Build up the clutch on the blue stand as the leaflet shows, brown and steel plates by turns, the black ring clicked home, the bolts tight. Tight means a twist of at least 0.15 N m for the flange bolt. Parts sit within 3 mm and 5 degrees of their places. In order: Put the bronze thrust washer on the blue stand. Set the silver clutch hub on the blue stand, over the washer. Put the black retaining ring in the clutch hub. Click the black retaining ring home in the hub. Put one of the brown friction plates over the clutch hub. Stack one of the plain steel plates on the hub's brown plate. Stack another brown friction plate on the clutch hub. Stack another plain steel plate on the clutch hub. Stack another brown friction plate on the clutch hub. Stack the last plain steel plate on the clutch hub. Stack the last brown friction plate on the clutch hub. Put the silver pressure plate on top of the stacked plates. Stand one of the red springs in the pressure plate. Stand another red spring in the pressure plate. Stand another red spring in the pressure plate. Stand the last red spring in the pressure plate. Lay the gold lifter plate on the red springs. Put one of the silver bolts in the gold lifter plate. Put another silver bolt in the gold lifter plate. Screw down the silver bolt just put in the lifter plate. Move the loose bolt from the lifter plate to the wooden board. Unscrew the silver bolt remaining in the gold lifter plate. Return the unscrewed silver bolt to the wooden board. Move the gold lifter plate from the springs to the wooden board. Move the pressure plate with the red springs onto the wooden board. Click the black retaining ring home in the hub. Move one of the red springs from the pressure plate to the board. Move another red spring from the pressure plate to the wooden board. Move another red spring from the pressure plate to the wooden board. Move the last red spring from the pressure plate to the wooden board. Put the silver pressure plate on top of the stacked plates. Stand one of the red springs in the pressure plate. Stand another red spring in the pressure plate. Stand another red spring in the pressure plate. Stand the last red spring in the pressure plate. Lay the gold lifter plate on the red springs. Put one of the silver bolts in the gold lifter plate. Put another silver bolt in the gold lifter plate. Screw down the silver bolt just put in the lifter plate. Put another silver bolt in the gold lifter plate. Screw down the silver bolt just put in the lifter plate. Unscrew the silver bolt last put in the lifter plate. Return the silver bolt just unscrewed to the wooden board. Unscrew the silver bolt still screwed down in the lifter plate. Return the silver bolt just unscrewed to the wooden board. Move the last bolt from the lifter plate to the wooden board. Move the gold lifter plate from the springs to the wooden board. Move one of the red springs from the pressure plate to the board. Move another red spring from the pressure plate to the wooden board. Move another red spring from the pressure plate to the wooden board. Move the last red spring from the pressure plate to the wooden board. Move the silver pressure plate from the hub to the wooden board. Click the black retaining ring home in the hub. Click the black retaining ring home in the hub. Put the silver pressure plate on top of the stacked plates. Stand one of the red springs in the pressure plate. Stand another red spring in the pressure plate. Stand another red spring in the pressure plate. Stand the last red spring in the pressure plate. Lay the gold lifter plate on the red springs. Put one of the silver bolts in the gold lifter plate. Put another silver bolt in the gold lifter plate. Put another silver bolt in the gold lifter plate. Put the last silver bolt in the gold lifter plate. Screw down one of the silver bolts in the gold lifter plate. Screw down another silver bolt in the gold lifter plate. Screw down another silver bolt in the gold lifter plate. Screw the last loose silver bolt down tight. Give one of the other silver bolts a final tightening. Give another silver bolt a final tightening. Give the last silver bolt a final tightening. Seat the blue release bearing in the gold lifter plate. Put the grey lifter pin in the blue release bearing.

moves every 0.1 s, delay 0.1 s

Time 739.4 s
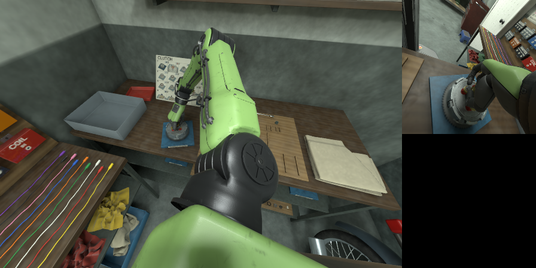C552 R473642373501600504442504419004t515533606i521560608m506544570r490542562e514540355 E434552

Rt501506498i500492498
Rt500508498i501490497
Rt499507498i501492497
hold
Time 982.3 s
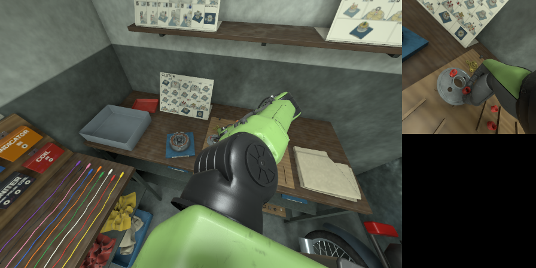C552 R535685379500600500500500600014t515527624i515568625m507543574r490540566e569576333 E434552

hold
R500500500t500505500i500496500
hold
Ri500496500
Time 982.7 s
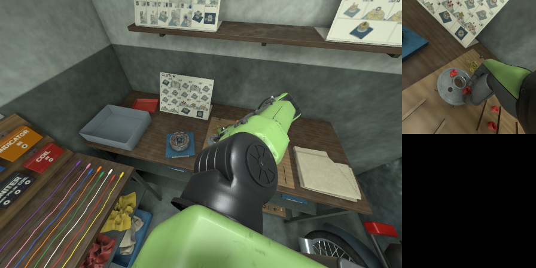C552 R535686379500600500500500600011t515529624i515566625m507543574r490540566e569576333 E434552

Rt500504500i500496500
Rt500504500i500496500
Rt500504500i501495500
Rt500501500i500499500
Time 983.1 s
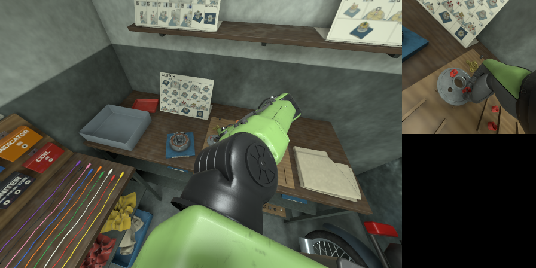C552 R535686379500600500500500600005t515533625i515562626m507543574r490540566e569576333 E434552

Rt501504498i501495498m500500499r500500499
Rt501505498m500500497r500500497
Rt501507498i501493498
Ri501494499m500500497r500500497
Rm500500497r500500497
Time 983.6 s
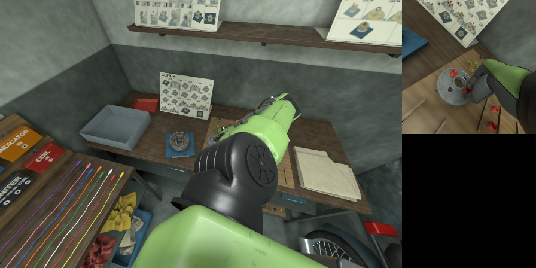C552 R535686379500600500500500600004t515533624i516561625m507544572r490540563e569576332 E434552

Rt500506499m500500497
R500497500m500500497r500501498
R500493500500501500500
R500489500501502499500
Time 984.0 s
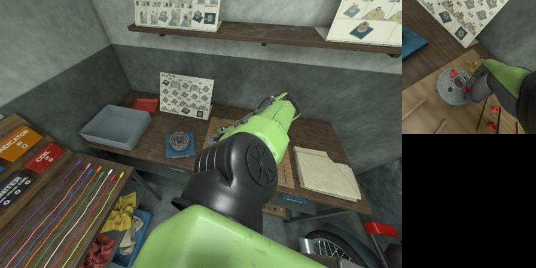C552 R535685379500600500500500600004t515533624i516561626m507544568r490540560e569575333 E434552

R499487499502504498500
R500485508505504497500
R502484524507502496500
R510490533
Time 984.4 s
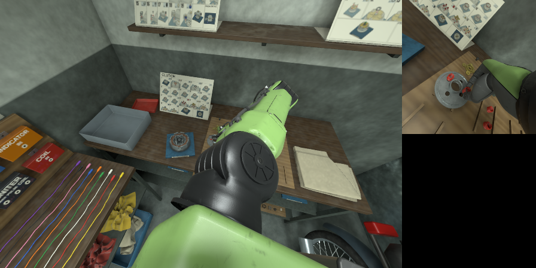C552 R535680381503600504505496600004t515534625i516561626m507544567r490541560e564568339 E434552

R520500531499498499500
R525509522496496501500
R524514510495495502500
R519515502496496503500
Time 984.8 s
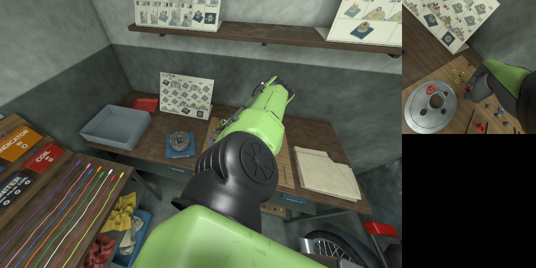C552 R542679393504600505502495600004t515534625i516561626m507544567r490541560e564568340 E434552

R513513499498497502500
R507510499499498501500
R504506500499498501500
R503503500
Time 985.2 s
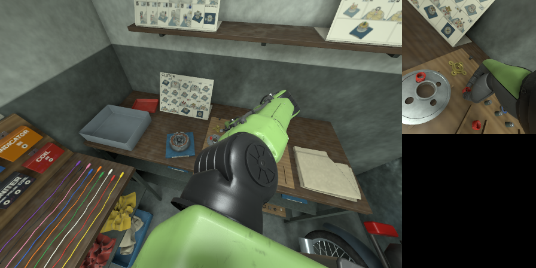C552 R548685393501600501497500600004t515534625i516561626m507544567r490541560e568575334 E434552

hold
R500500500
hold
hold
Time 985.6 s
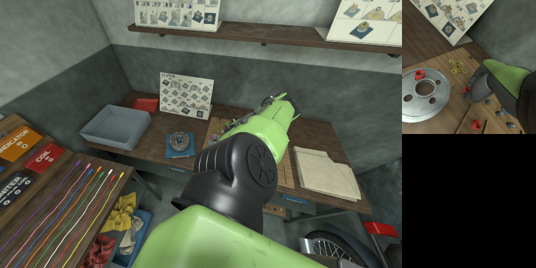C552 R549685393500600500496500600004t515534625i516561626m507544567r490541560e569576333 E434552

hold
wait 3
R500501500
R500502500
R500503500e500503501
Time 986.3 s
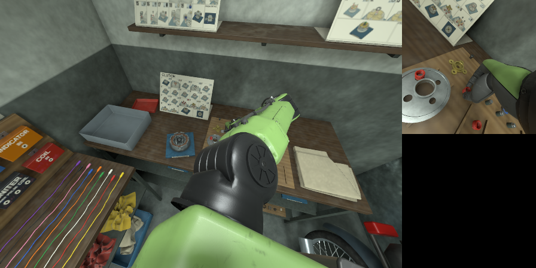C552 R549686393500600500496500600004t515534625i516561626m507544567r490541560e569577333 E434552

R500504500e499503502
R500504500e499503501
R500503500e500503500
R499503499e500503500
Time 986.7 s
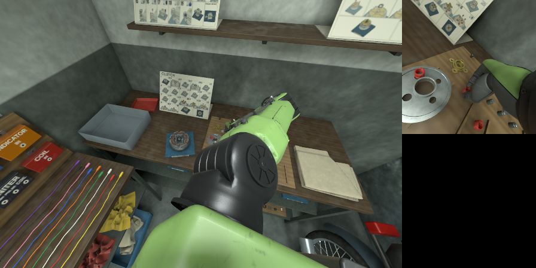C552 R549685393500600500496500600004t515534625i516561626m507544567r490541560e569576333 E434552

R499503499e500503500
hold
hold
R500500500
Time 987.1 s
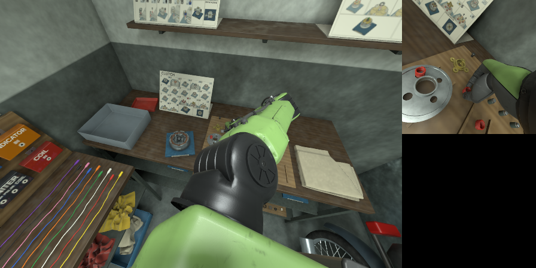C552 R549685393500600500496500600004t515534625i516561626m507544567r490541560e569576333 E434552

hold
Rt501506498m500500499r500501499
hold
Rt501505499i500495499
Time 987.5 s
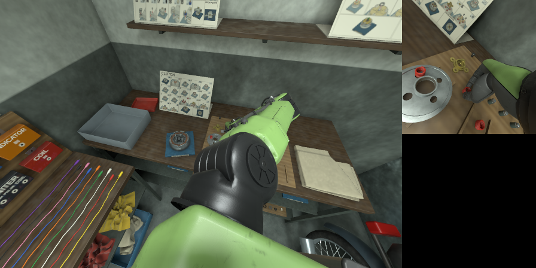C552 R549685393500600500496500600004t515534624i516561626m507544567r490542559e569576333 E434552

Rt500502500i500498500r500499500
Rt500499500i500501500m500500501r500499501
Rt500498500i500502500
Rt500497500i500503500
Rt500496500i500504500
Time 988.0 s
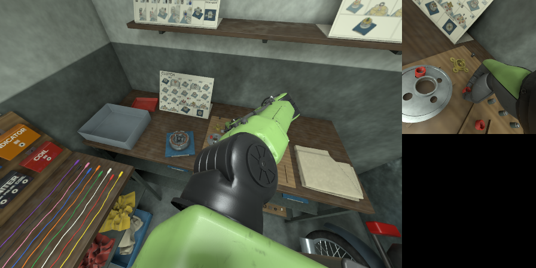C552 R549685393500600500496500600006t515532625i516562626m507544567r490541560e569576333 E434552

Rt500495500i500504500m500500502r500500503
Rm500499504r500499504
Rr500499505
Rm499499503
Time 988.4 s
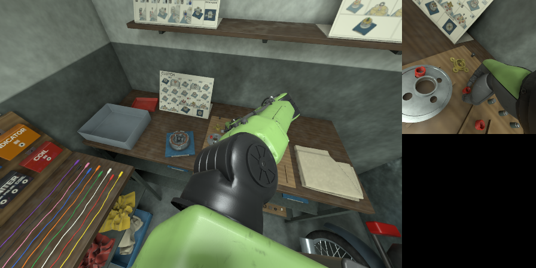C552 R549685393500600500496500600013t515527625i516567626m507543569r490541562e569576333 E434552

Rm499500502r500500502
Rm500500502
Rm500501502r500500501
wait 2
R500499500
R500496500e500496500
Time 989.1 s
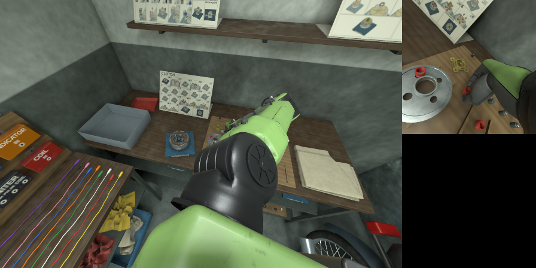C552 R549685393500600500496500600014t515527625i516567626m506543574r490540566e569576333 E434552

R500493500e500493500
Re500495500
R500498499
hold
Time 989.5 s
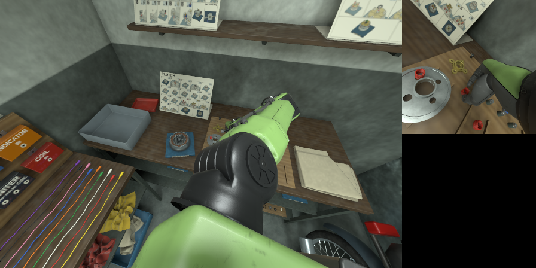C552 R549685393500600500496500600014t515527625i516567626m506543574r490540566e569576333 E434552

hold
hold
R500498500
R499493500500502499500
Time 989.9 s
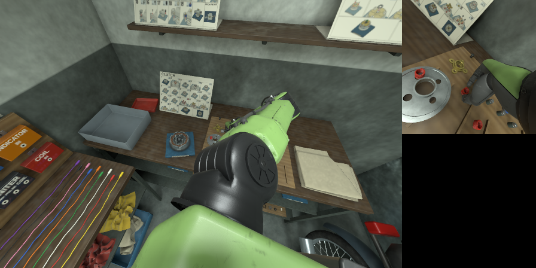C552 R549685393500600500496500600014t515527625i516567626m506543574r490540566e569576333 E434552

R496487501501504498500
R483481504505506498500
R469478505508507499500
R460483494508505501500
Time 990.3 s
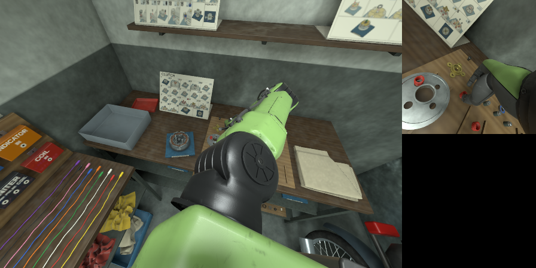C552 R546680395503600503502497600014t515527625i516567626m506543574r490540566e564569338 E434552

R459492482505503503500
R463499478503501504500
R469504480502500504500
R477507487501500503500
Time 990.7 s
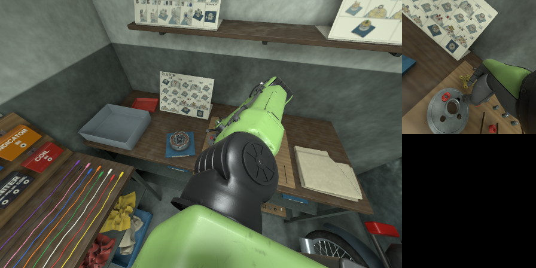C552 R529676390500599511507489599014t515527625i516567626m506543574r490540566e563569340 E434552

R485507494500500502500
R491506498500500502500
R494504499
R498502500500500501500
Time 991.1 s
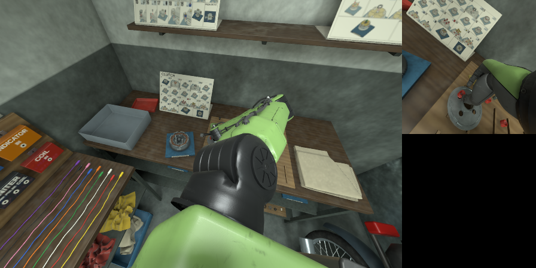C552 R522679386497599512508488599014t515527625i516567626m506543574r490540566e566579334 E434552

hold
R500500500
hold
hold
hold
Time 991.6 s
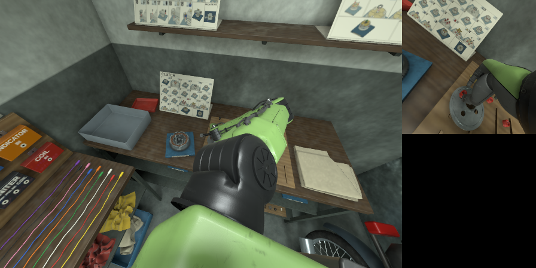C552 R521679386496599512508489599014t515527625i516567626m506543574r490540566e567580333 E434552

hold
hold
hold
R501499500
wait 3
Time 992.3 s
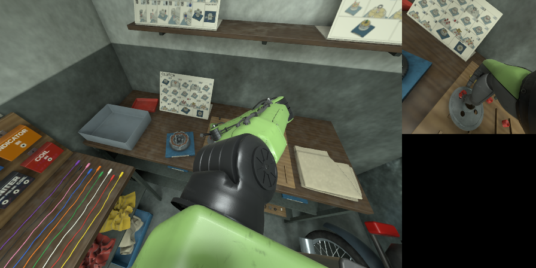C552 R522679386496599512508489599014t515527625i516567626m506543574r490540566e566580333 E434552

R500504499499500500500
R501507499499500501500
R501508500499500500500
R500508501
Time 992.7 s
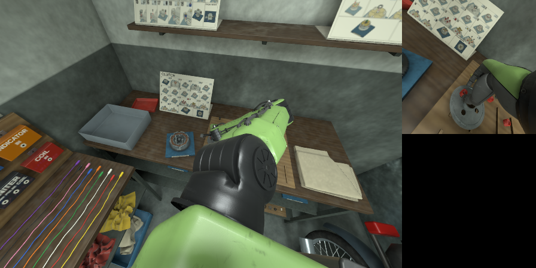C552 R522681385495599511508490599014t515527625i516567626m506543574r490540566e567582332 E434552

R499507500500501499500
R499505500
hold
hold
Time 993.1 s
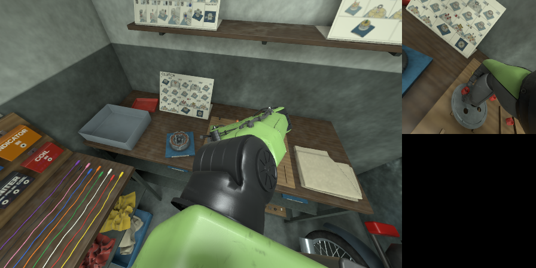C552 R522684386497599511509490599014t515527625i516567626m506543574r490540566e567587329 E434552

hold
Rt500506500i500493500
hold
Rt500506500i500493500
Rt499505500i500493500
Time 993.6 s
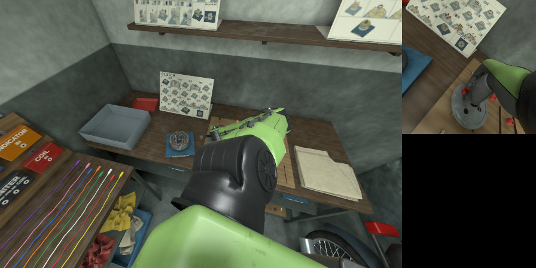C552 R522684386496599511509490599008t515530625i516563626m506543574r490540566e567587329 E434552

Rt500503499i501495499
Rt500506498i501492497m500500498r500500498
Rm500500497r500500497
Rt500509498i501493498m500500497
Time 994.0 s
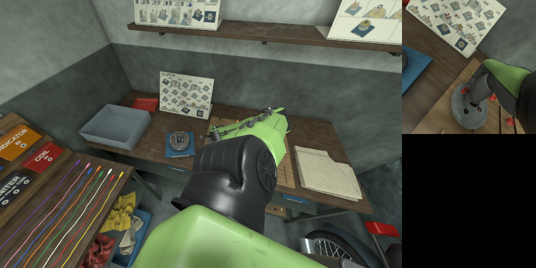C552 R522684386497599511509490599005t515531625i516559626m506544574r490540566e567587329 E434552

Rt500504499m500500497r500500497
Rt500502500m500500497
Rr500501498
Rt500499500i500501500m500500499
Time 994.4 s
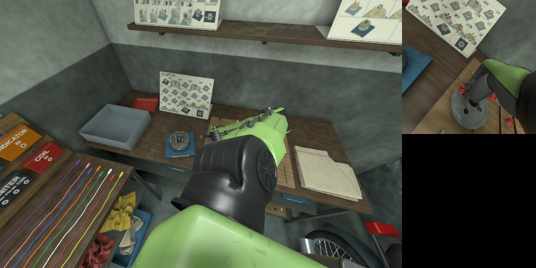C552 R522684386497599511509490599000t515539623i517553624m506544569r490540562e567587329 E434552

Rt500494501i499507501m500500502r500500502
Rt500488501i499514501m500500505r500499504
Rt499487501i498515501m500500505r500499505
Rt499489500
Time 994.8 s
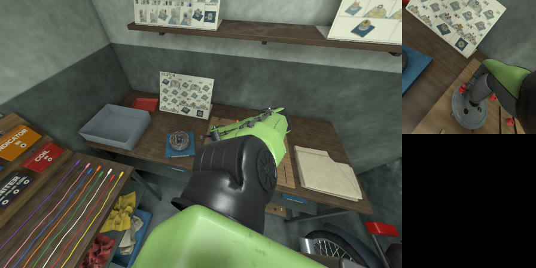C552 R522684386496599511509490599002t516534624i516559625m506544571r490540563e567587329 E434552

Rt500495500
hold
hold
Rt500501500
hold
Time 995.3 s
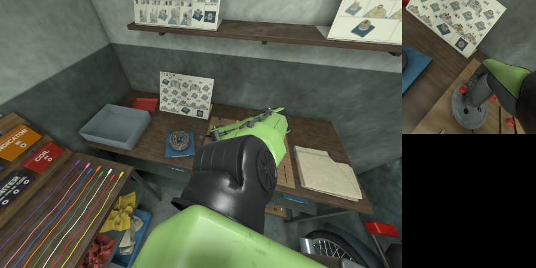C552 R522684386496599511509490599017t515524624i515569625m506544574r490540566e567587329 E434552

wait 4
R500498501499495499500t500503500i500497500r500500499
R499496503499491499500t501506499i501494499m500500497r500500497
R498494504498487498500t500502500i500498500m499500500r500500499
R497493503497484498500t500499500i500501500m500500501r500500501
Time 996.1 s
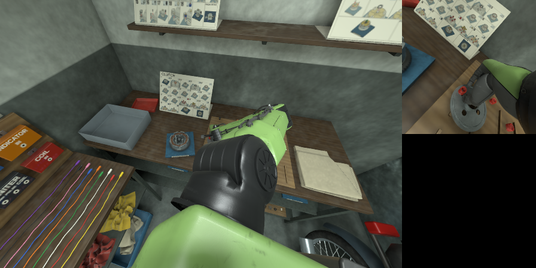C552 R521683387497600509500491600011t516528624i516565625m506544572r490540564e567585330 E434552

R496494501496483498500
R496495498496484498500
R496496497496487498500
R497497498497491499500
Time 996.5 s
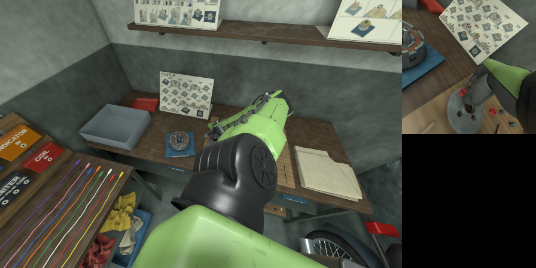C552 R520680386499600503476497597014t515526624i515567625m506544574r490540566e565576336 E434552

R499498499498494499500
R500499499
R500499499500499500500
hold
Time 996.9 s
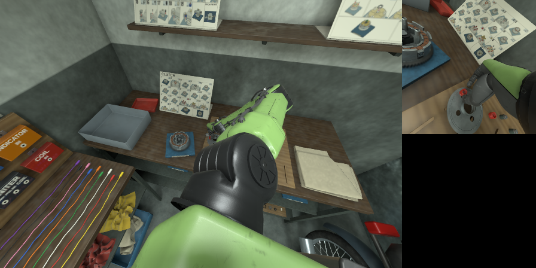C552 R519680386500600500468500595014t515526624i515567625m506544574r490540566e563572338 E434552

hold
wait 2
R500502500
R500507500e501508499
R500511499e499511501
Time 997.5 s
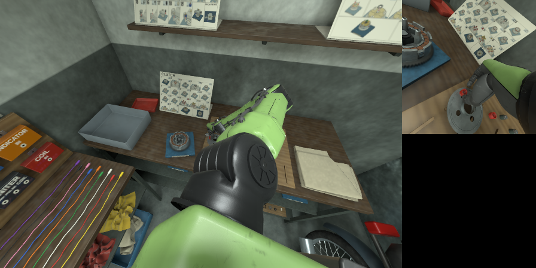C552 R519680386500600500468500595014t515526624i515567625m506544574r490540566e564573338 E434552

R499511500e499510501
hold
hold
hold
